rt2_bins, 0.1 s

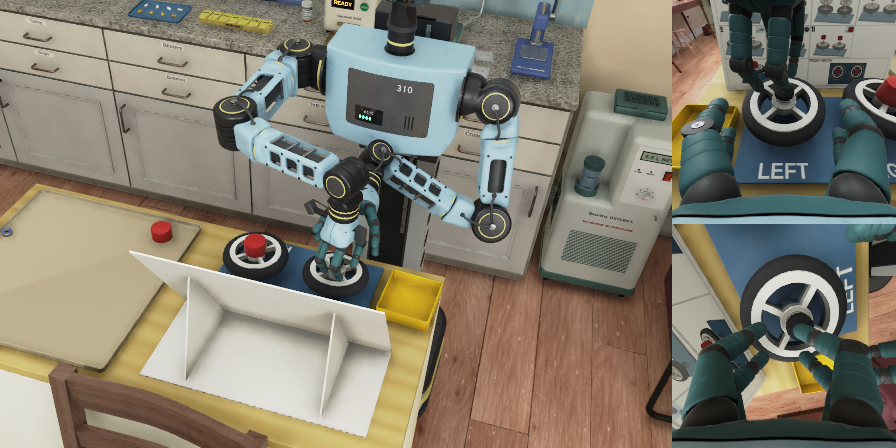R 474 6 111, 1 -1 -100, -95 30 -1, 27, tips 19 -25 131, 19 17 128, -19 25 131, -19 -26 131. L 388 -5 107, 93 -1 -37, -1 -100 0, 112, tips 19 66 131, 19 -66 131, -19 -66 131, -19 66 131. Base. Camera 1494 292 1112, -73 -21 -64, -31 95 4

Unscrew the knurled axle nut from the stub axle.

0 130 126 128 128 128 86 76 128 128 128 128 128 128 128 128 128 128 128 128 128 128 128 128 128 128 0 128 128 128 128 128 128 128 128 128 128 128 128 128 128 128
